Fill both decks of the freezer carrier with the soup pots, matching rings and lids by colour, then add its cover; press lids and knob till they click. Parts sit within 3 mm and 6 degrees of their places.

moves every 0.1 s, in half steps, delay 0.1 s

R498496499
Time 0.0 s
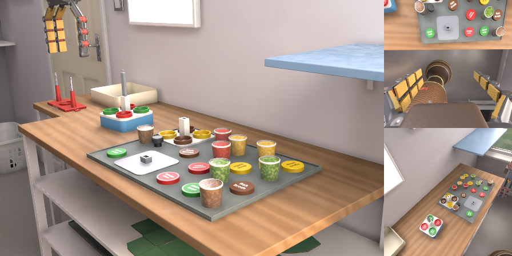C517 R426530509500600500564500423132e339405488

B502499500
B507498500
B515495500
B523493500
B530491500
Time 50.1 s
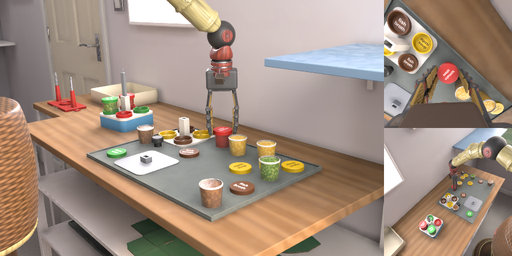C517 R520596567500600500599500490058e443463536

R493460501
R486418504
R467390514
R445392529
R427420549
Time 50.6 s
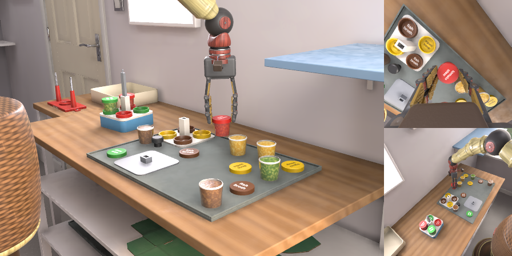C517 R518584569501600500599499489057e437453535

R415448563499496502500
R408472568499492502500
R405484569501492503500
R403488568501492503500
R403490568502492501500
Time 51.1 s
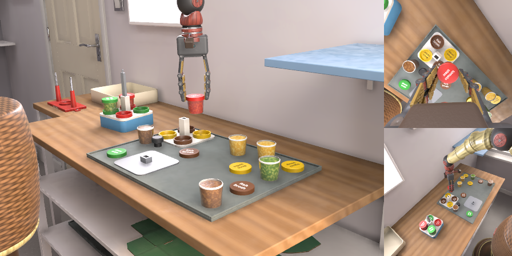C517 R497572584501600500600499493057e423440540

R403490568500492500500
R403490568500494500500
R403490568501494503500
R403490568501492503500
R404490566501492503500
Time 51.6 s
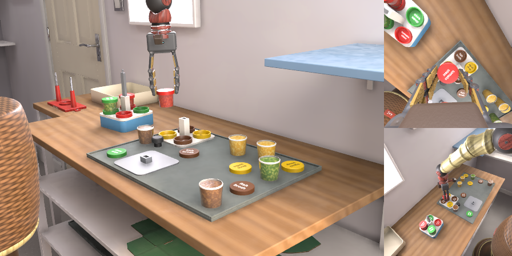C517 R473571601501600500600499499057e410434548

R406490567502492501500
R407490565502492501500
R405490564502492501500
R412490561501494503500
R422492555501494503500
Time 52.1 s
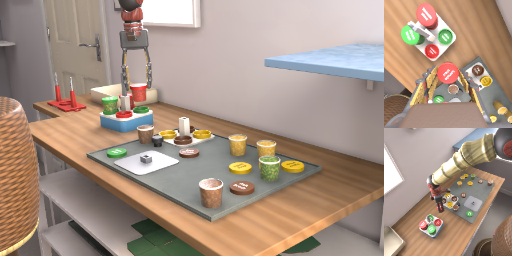C517 R449569619501600500600499506057e398432555

R439492544502494501500
R456494531
R473494515
R488494505
hold
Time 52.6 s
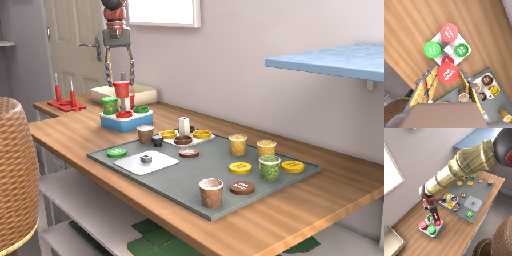C517 R434568629501600500600499510057e391431560

hold
hold
Re510502515
hold
hold
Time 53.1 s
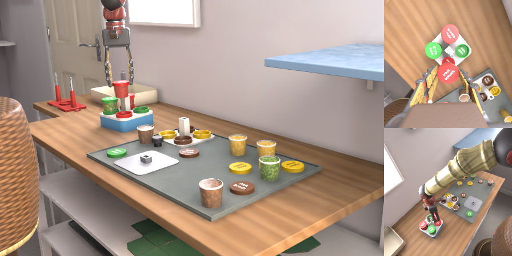C517 R434568630500600500600500510057e391431560

hold
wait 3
R500496496
R501496494
hold
hold
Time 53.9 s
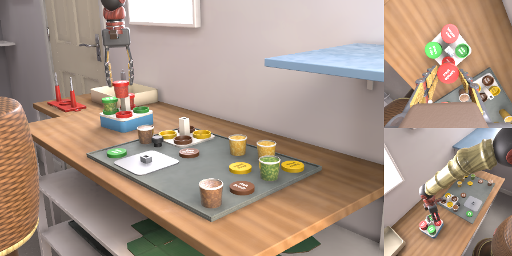C517 R434568629500600500600500510057e391431560

hold
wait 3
R502516496
R504536497
R502558496
R501560498
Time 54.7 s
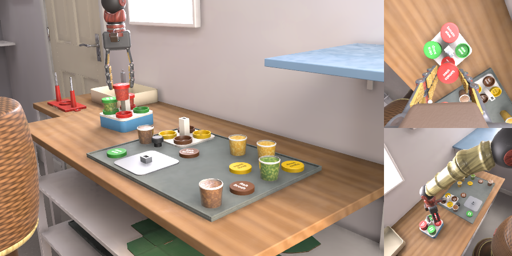C517 R435570629500600500600500510057e392433562

R499552497
R499534497
R499524497
R499520497
R499512497
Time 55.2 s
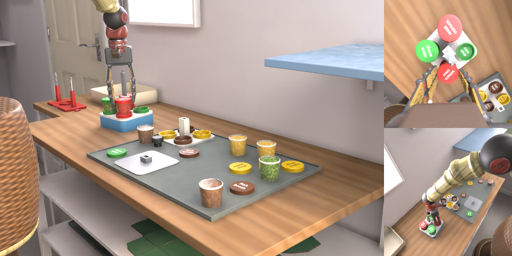C517 R435584629500600500600500510057e395439566

hold
hold
R500502496500500500514
hold
hold
hold
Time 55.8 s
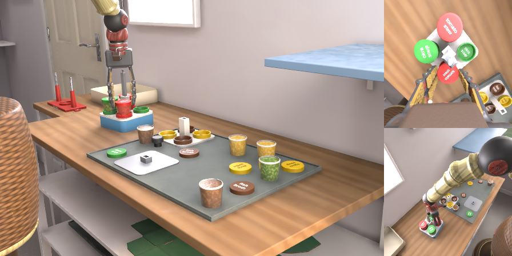C517 R435586629500600500600500510057e396441567

hold
R499496497
hold
hold
R499488493
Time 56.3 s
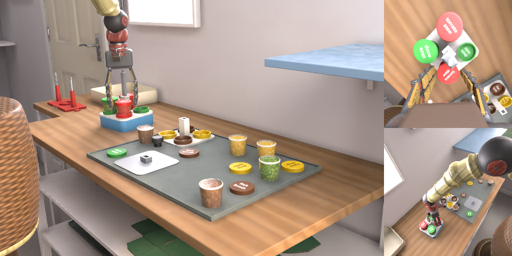C517 R435586629500600500599500510072e396441567

R501472487
R502462467498500499500
R502464437
R504480409491500500500
R508494395485502499500
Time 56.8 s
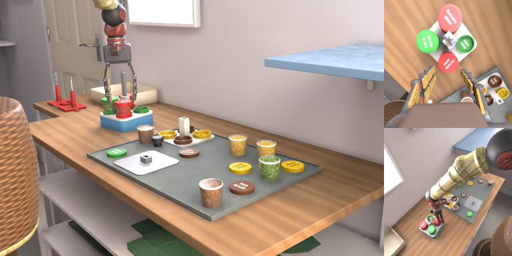C517 R435580621501600499600499510072e395435562

R507508392478504499500
R505516391476504498500
R506518389476504498500
R505518387474504497500
R507518387474504497500
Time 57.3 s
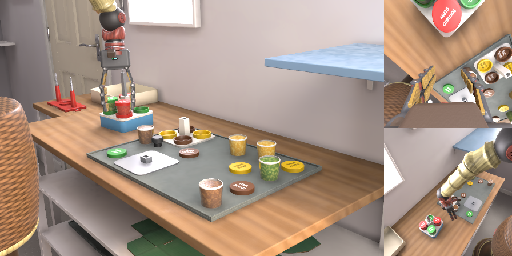C517 R437583594501598482600500507072e396432555

R507516392476504498500
R506516398478504499500
R505514412480504498500
R503510428482502499500
R503506449487502499500
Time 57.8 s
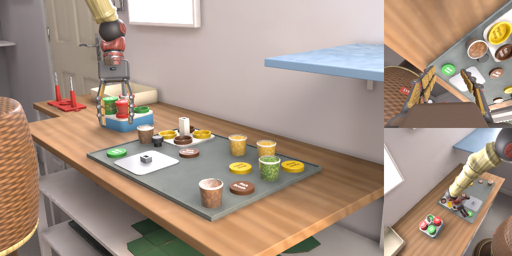C517 R438588570501593464600500504072e400434552

R501504469
R500500484
R499498493498500499500
hold
hold
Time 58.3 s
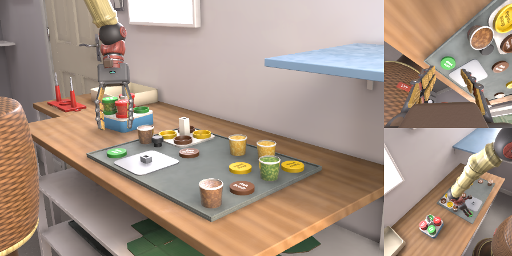C517 R438589564501591460600500503072e401435552

hold
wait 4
R501512489
R503530481
R501550473
R502556471
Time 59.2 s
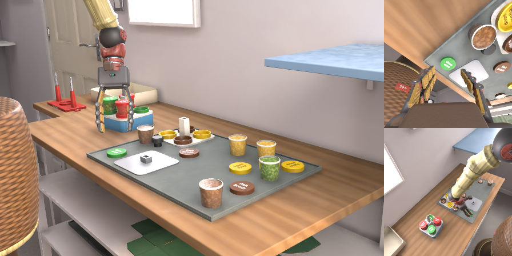C517 R439590563501591459600500503072e403437553

R501550473
R500538479
R500528484
R499522486
R500512491
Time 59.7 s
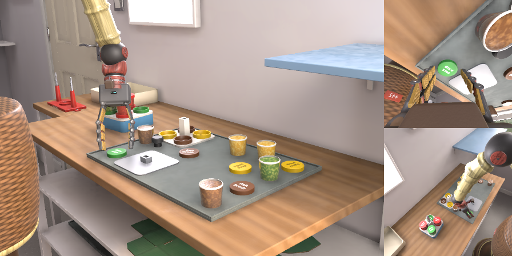C517 R439603558501591459600500503072e408444555

hold
hold
R500500496500500500460
R499500497500500500460
R499500497499500497460
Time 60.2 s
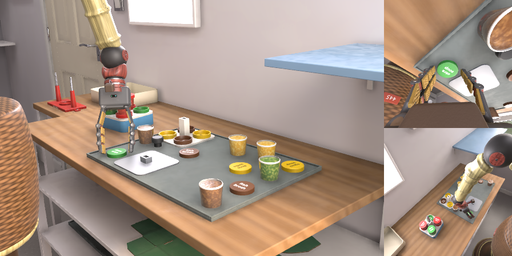C517 R439605557501591460600500503072e409445555

hold
hold
hold
R502502496501500498460
R506504497499500497460
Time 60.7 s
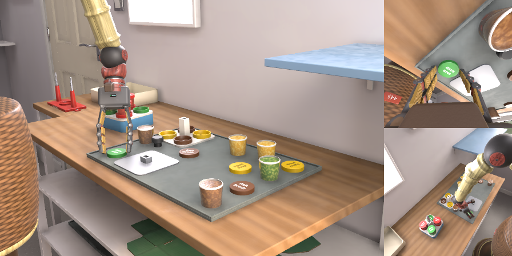C517 R438605557500591459600501503061e409445555

R506504497499500497490
R502504496500500496490
R502500496500500496490
R505484496
R514464492
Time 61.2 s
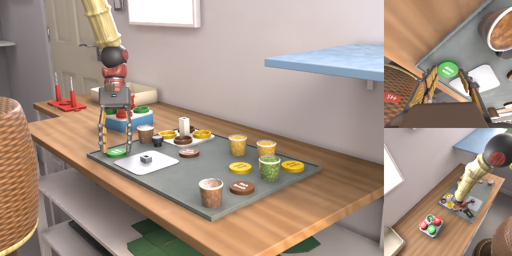C517 R439605557500591460600501503058e409445555

R537448482
R565446469
R591456459500504500500
R605468455500510500500
R608476452498512499500
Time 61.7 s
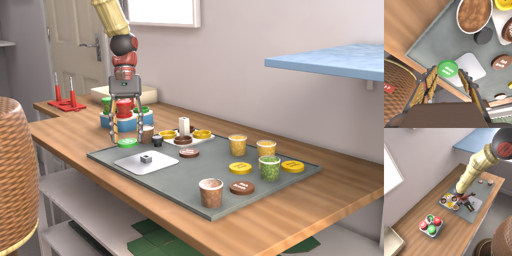C517 R451595552501592460600500502058e411439547

R607478454498512499500
R606478453499512497500
R606480453499514497500
R607480454499514497500
R607480454498512499500
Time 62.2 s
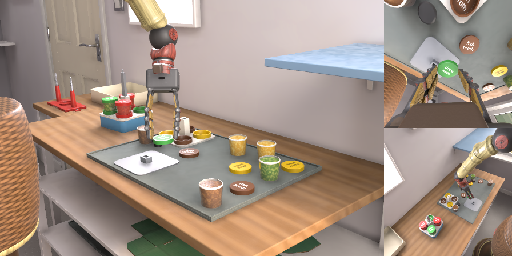C517 R476590541496592460600501492058e425443537

R607480454498512499500
R607480454499512497500
R606480456499512497500
R605478455499512497500
R605478455501512498500
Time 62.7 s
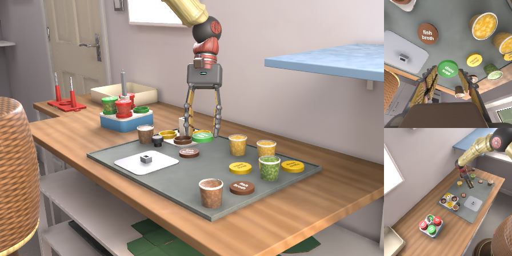C517 R506586529491591460598501479058e438451530

R605478455501512498500
R605478455499512497500
R601480457499512497500
R592482461499512497500
R580484466498510499500
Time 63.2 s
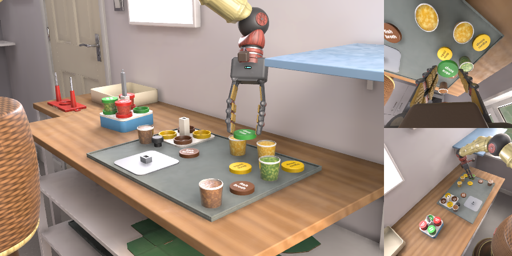C517 R533581517486592462595501468058e452467522

R559486475499506497500
R536490484499504497500
R516492493
hold
hold
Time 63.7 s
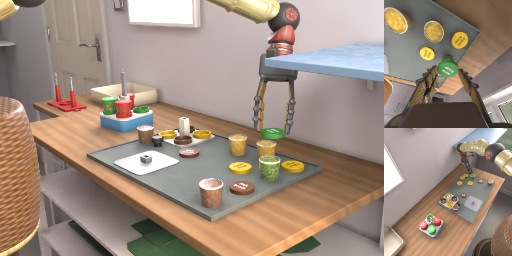C517 R548579511484592463593500462058e459481519

hold
hold
hold
hold
R494494503
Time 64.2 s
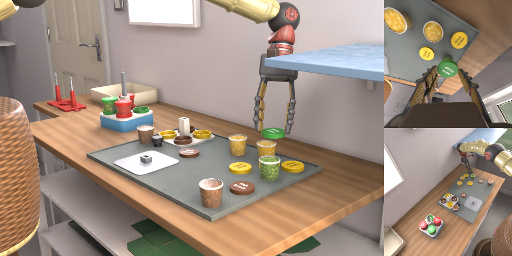C517 R548579511485591463593500463058e459482519

hold
hold
hold
hold
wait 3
R491510488
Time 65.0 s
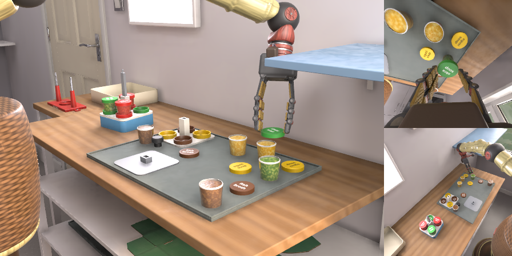C517 R548579512485591463593500463058e459481519

R484524475
R480540462
R484542459
R485542469
R489534483
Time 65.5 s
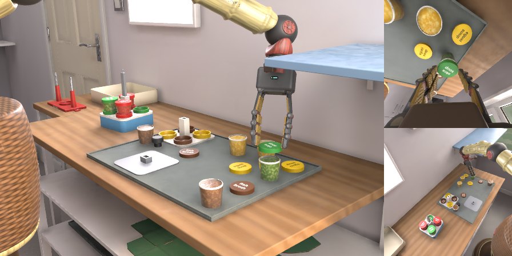C517 R545588504485592463593500463058e459481516

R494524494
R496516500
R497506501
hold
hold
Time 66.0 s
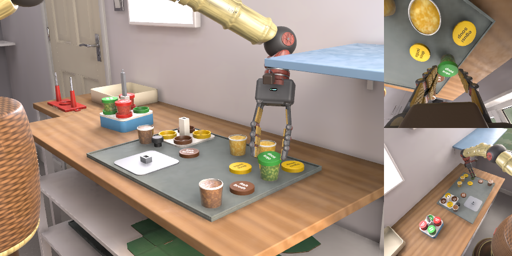C517 R544594503485591462593500463058e460484515

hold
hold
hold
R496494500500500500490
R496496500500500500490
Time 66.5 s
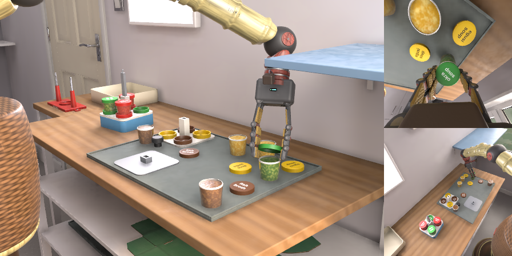C517 R544594503485591463593500463056e460484515

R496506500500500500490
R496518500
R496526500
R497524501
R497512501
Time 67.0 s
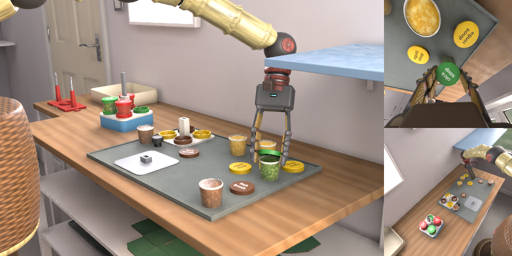C517 R544597503484591463593500463056e461487515

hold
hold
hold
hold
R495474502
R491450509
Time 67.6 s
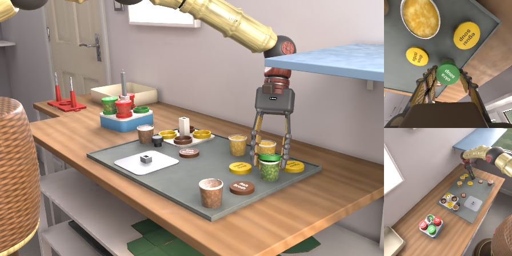C517 R544599503485591463593500463056e461488515

R478430531
R459430558500502500500
R446442582500510500500
R437458593499520502500
R434474599499526502500
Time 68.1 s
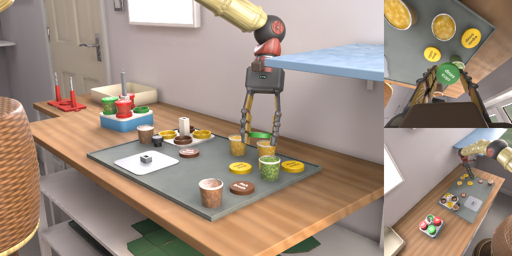C517 R538586513485592463592499461056e455474520

R436480600501528503500
R434480599502530501500
R434480599502530501500
R431480601502530501500
R432480602501530503500
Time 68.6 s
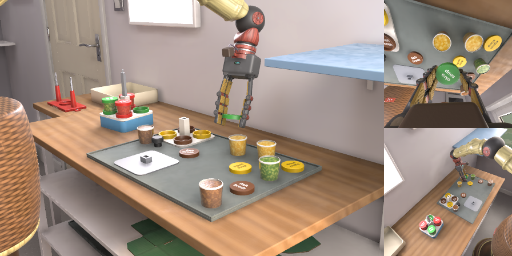C517 R522580538477592467580499440056e449467531

R433480600501532503500
R435480601502532501500
R435480601502530501500
R433480600502530501500
R432480599502530501500
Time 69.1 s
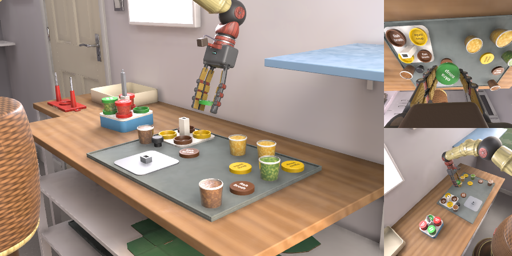C517 R506576564469592475562499421056e443462541

R433480600502530501500
R435480601502530501500
R435482601502530501500
R435480601502530501500
R433480600502530501500
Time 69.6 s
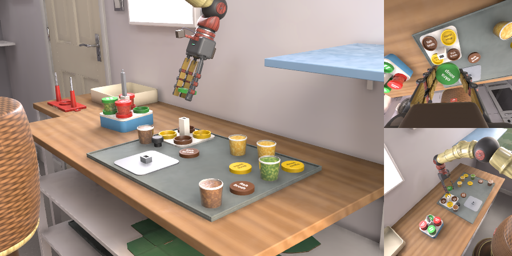C517 R490572589463592484540500408056e436459551

R436482600502530501500
R436484600502530501500
R436486600502532501500
R436490600502532501500
R436496600502530501500
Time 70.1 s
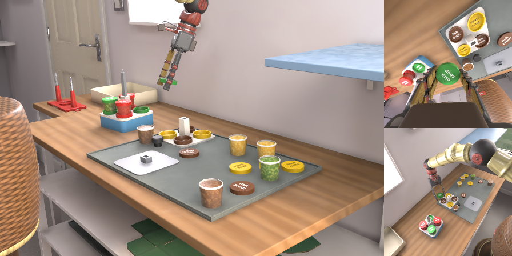C517 R474568614460592493515499401056e428456559

R437502598502528501500
R445506588502526501500
R454510575502524501500
R466510554502518501500
R476508535502512501500
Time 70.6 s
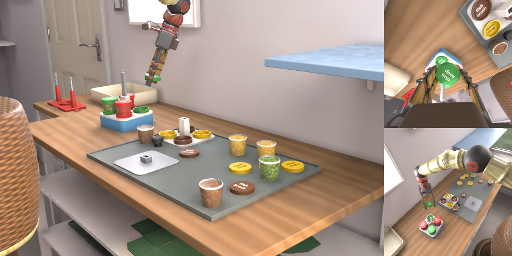C517 R460569638460591502492499400056e421458568

R489502517503508499500
hold
hold
hold
hold
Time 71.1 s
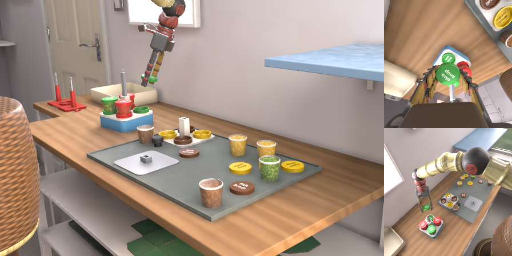C517 R457571643460592506485500401056e420458570

hold
hold
R501496494
hold
R501496494
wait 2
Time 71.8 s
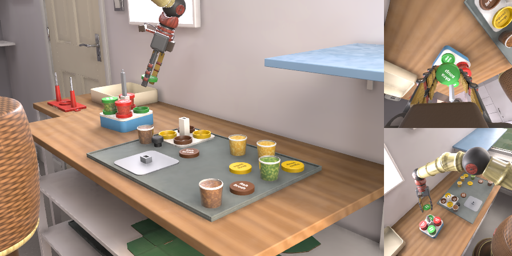C517 R457571643460592506485500401056e420458570

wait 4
R512500479501500498500
R526506457500500496500
R544512433499500493500
R555516416498500487500
R563518407497500485500
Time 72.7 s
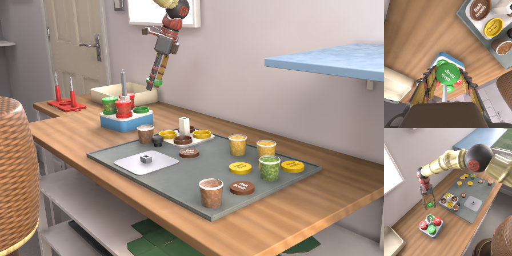C517 R463573634463593506486500401056e422457566

R563520402497500485500
R565520403497500485500
R565522403497500485500
R565520403497500485500
R564520405496498486500
